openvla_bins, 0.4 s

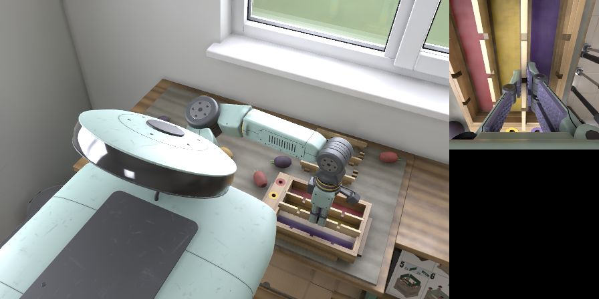R 263 190 1167, 0 71 70, -44 63 -64, 6. Base. Camera 1014, 0 -71 -70

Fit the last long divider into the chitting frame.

127 132 130 128 128 128 0 128 128 128
